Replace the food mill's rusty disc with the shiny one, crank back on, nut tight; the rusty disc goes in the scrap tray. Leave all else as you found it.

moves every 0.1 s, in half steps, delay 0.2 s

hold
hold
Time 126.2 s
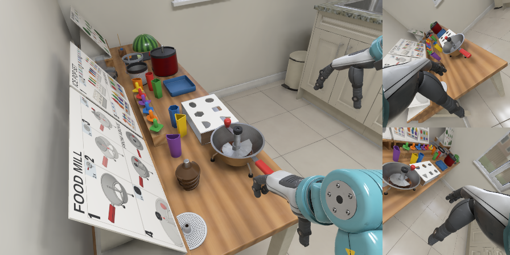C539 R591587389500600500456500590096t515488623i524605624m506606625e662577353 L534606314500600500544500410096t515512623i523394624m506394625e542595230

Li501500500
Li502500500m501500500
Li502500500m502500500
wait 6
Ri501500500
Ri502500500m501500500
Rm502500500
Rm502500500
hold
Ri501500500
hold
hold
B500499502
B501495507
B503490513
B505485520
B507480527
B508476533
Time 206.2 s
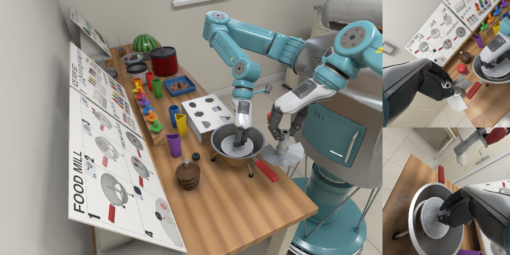C539 R526632394483598503487501401011t515534624i524559625m506560625e515568484 L547591357501600500597499523013t514467624i524440625m506439626e600551295

R498514499
hold
R500504500
R500504500500500500500
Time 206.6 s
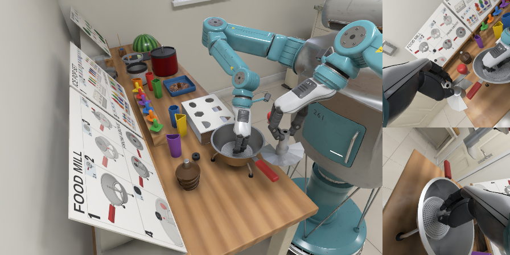C539 R526637394483598502487500401011t515533625i524559625m506560625e514570484 L547591357500600500597500523013t514467624i524440625m506439626e600551295

Lt503480493
hold
Rt501513496i499495499m500494498
Rt500504499i500498500m500498500
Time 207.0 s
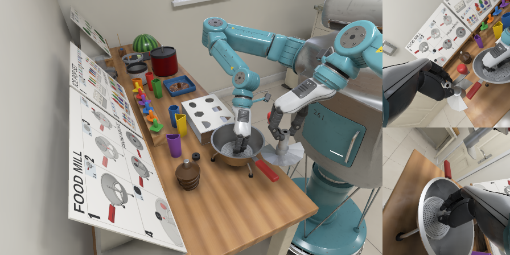C539 R527637394482598502488500401011t515533625i524559625m506560625e514570484 L547591357500600500597499523013t514467624i524440625m506439626e600551295

R498504499500498500500t500499500i500501500m500501500
R498504499500496500500t500499500m500501500
Rt500499500i500502500m500502500
R500500500502498501500t500499500i500503500m500503500
R500496500502498501500t500495500i500506500m500506500
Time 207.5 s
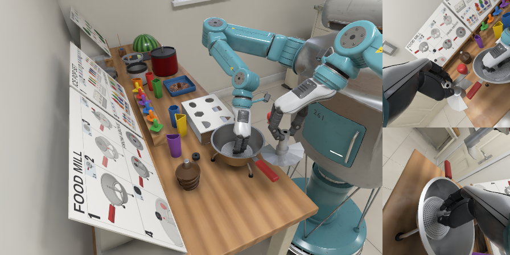C539 R526638394482598502489500401015t515531625i524560625m506561625e514570484 L547591357501600500597499523013t514467624i524440625m506439626e600551295

R500474500t500488499i500512500m500511500
R500446500t500485499i500516500m500515500
R502416501500502500500t500487500i500513501m500512500e520446514
R497396501499502497500i500508500m500507500 L499500502t504480493
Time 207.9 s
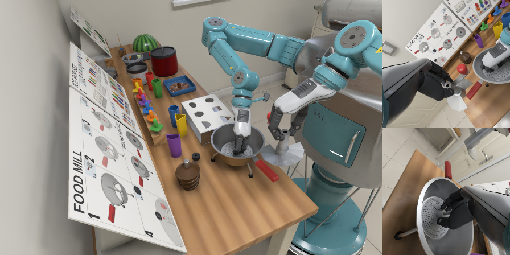C539 R526634394482598502490500400032t515523624i524569625m506570625e515567485 L547591357500600500597499523013t514467624i524440625m506439626e600551295

R478396502500500496500t501497500i500503500 L491500518
R451412505501494492500 L479502539
R417448511502484488500 L462502565
R390484513502478484500 L451502582
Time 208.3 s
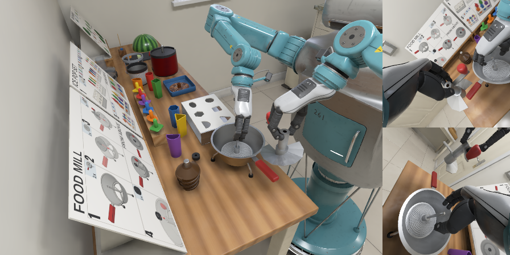C539 R523614394484599502490500400052t515513624i524580625m506580625e520559489 L546591359500600500597499523013t515467624i524440625m506439626e597550298

R377512515500476483500 L447504593
R381526514498476484500e478536479 L446504597e443484592
R410558511498480489500 L446504595
R440590507498486493500 L451504588
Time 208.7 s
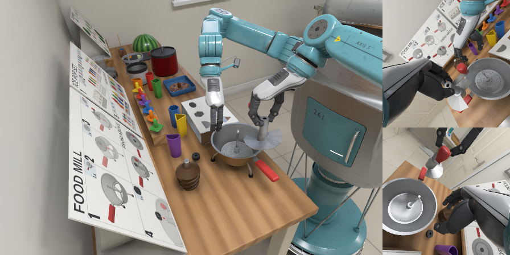C539 R501611397495600501505501400052t515513624i524580625m506580625e517566489 L536592376501600500597499523013t515467624i524440625m506439626e583547315

R469610503 L464512566e477492566
R489608502 L476518540e494484543
R502584501 L492510516
R503558499 L499502504
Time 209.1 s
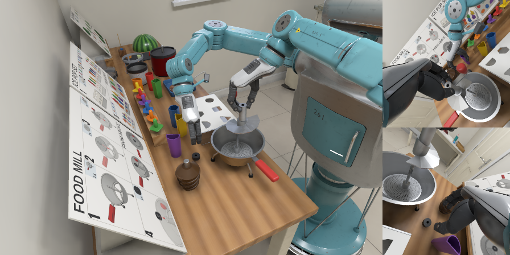C539 R490630398501600500514500401052t515513624i524580625m506580625e514576485 L526594393501600500597499523013t515467624i524440625m506439626e577545330

R500530500 L500500500501502503500
hold
hold
hold
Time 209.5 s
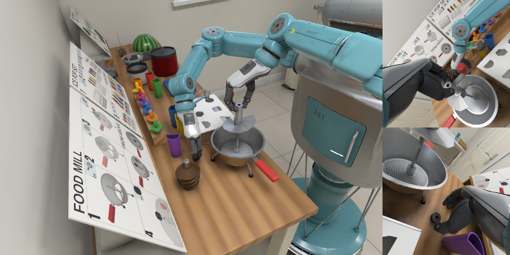C539 R490640398500600500514500401052t515513624i524580625m506580625e514579485 L526595394500600500598500522013t515467624i524440625m506439626e577545331

R500520500t500504500i500497500m500497500 L502514501504500501500
R502540501t500506500i500495500m500495500e497508492 L504528501505500504500
R501546498i500495500m500495500e497510492 L502532501t502481494
R500534500t500504500i500495500m500495500 L500528500
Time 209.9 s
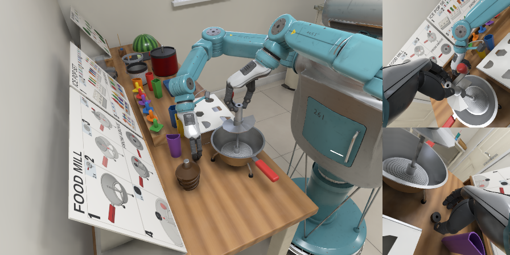C539 R490643398500600500514500401048t516515624i524578625m506578625e513580485 L526597394499600502598501522013t515467624i524440625m506439626e577546329

R500522500t500504500i500495500m500495500 L500528500502500501500
Rt500504500i500495500m500495500 L500530500
R500500500t499504500i500495500m500495500 L501544498
Rt499504500i500495500m500495500 L500560500e482538497
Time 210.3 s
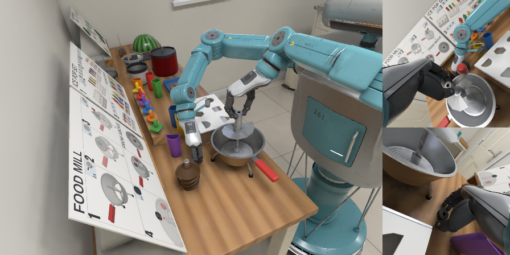C539 R490649398500600500514500401036t516520624i524572625m506572625e513582484 L526603394498600503598502522013t515467625i524440625m506439626e576549329

Rt500504500i500495500m500495500e501500503 L500570500e474562494
Rt500504500i500495500m500495500 L500568500e473574492
Rt500505500i500495500m500495500 L502552501e480562497
Rt500500499i500495500m500499500 L502534501e488542498
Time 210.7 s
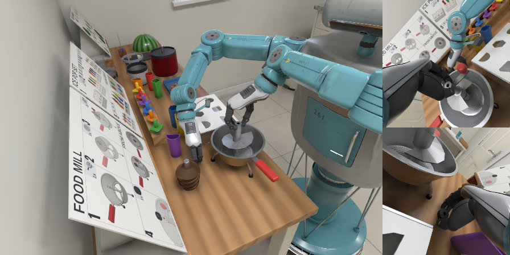C539 R490649398500600500514500401026t515525624i524566625m506566626e513582484 L526616394498600503598501522013t515468625i524440625m506439626e571560328

Rt501507498i499497499m500497498 L500514500e494522498
Rt501514496i499495498m500494497 L500504500
Rt502521494i499493497m500492496
Rt502519495m500492497
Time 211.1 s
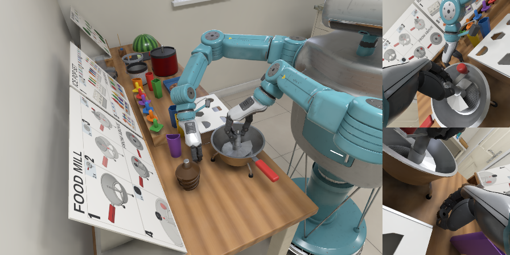C539 R490649398500600500514500401023t515525624i524563626m506563625e513582484 L526622394498600503598502522013t515467625i524440625m506439626e569566327

R500496500502498501500i498492498 Lt502486496i499507498m500507497
R500474500502488501500 L500500500500498500500t501495499i499502499m500503499
R501444498500476500500t501517495i498491497 Lt500501500i500499500m500499500
R500412500500462500500 L500502500500498500500t500501500i500499500m500499500
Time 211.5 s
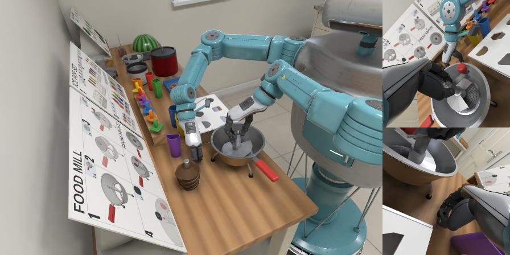C539 R490649398500600501515501401021t516527624i524564625m506564625e513582484 L526622394498600503598502522014t515468625i524440625m506439626e569566327

R500390500500452500500e492468471 L500502500500498500500t500502500i500498500m500498500
R501380498500444500500e490458458 L500500500500496500500t500502500i500498500m500498500
R505382498501440498500e490458447 L500494500t500506500i500494500m500494500
R514404497501438498500e492466443 L500468500498500499500t500510499i500489500m500490499
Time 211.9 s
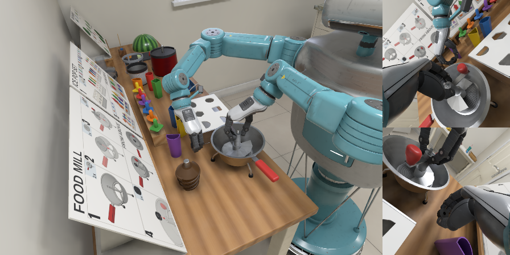C539 R490629398499600500543500410021t515527624i524564625m506564625e512576479 L526622394498600503597502524018t515470625i524437625m506437626e569566328

R525432497501436498500e491478441 L502442494499502497500m500490499
R531456497502434501500e494484444 L518432464506498502500m500494500
R536474495502432501500e496486445 L534442427517494506500
R540484492502432501500 L549468395528488511500
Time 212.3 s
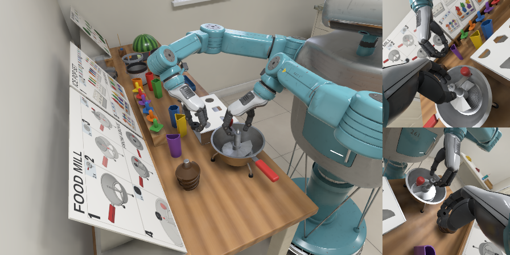C539 R494611398500600499578500438021t515527624i524564625m506564625e510570468 L527614393498600503597501524038t515479624i524427625m506427625e572561324

R541492492501434498500 L557496378535482514500
R543496495501434498500 L561510374540480513500
R543500495502434501500e501496458 L560518377541482511500e642566364
R545500496502434501500e503492458 L551540402535484509500e636572396
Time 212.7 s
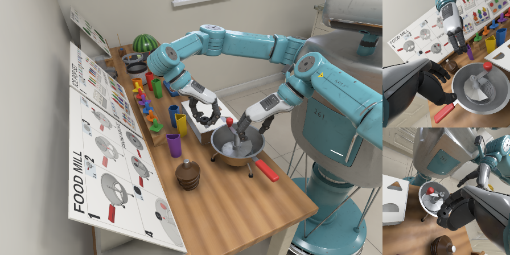C539 R502608397500600499598500482021t515527624i524564625m506564625e509569457 L537609372488597523594504534040t515480624i524426625m506425626e590568295

R545500496500434500500e504494461 L534564434529488507500e609576435
R542500497500434500500e506484462 L511568476518492503500
R543500495501434498500e512466462 L495556507
R543498495501434498500e518452464 L492532516
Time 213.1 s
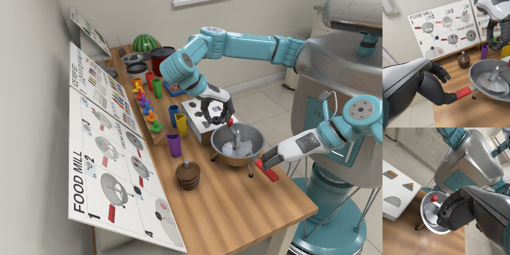C539 R511608396499600499595501530021t515527624i524564625m506564625e510567450 L545618355478587544590500544040t515480624i524426625m506425626e612583279

R543500495500434500500e520452465 L497512507
R543502495500436500500e520458465
R541504494500440500500e518472470
R531514497500456500500e509488478
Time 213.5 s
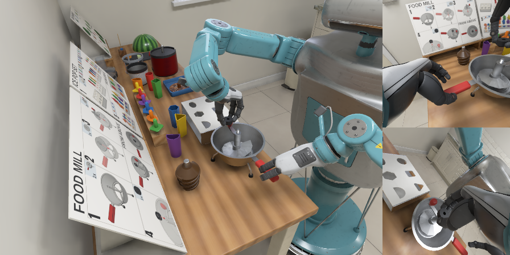C539 R520608395500600499570501571021t515527624i524564625m506564625e514558442 L544624357478587545589499545040t515480624i524426625m506425626e610585280

R518524498500472500500e505496487
R509518499500486500500e503498493
R502506501e501498496
R500500500
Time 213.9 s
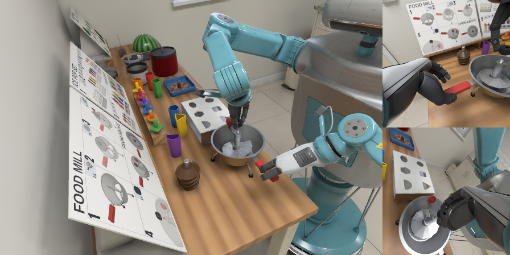C539 R526612394500600500546500589021t515527624i524564625m506564625e516556439 L544623357478587545589500545040t515480624i524426625m506425626e610585281

hold
R500502500 L499502502
R498506499504500500500 L495514507
R498510499506500500500 L489528513499502502500
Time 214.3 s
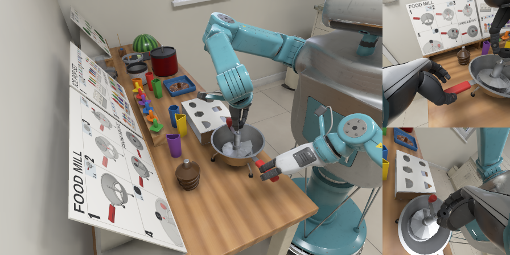C539 R526612394500600499546501589021t515527624i524564625m506564625e516556439 L544623357478587545589500545040t515480624i524426625m506425626e610585281

R498514499 L488532515
R500514500502500501500 L492528514
L496516509
R500504500t500517496
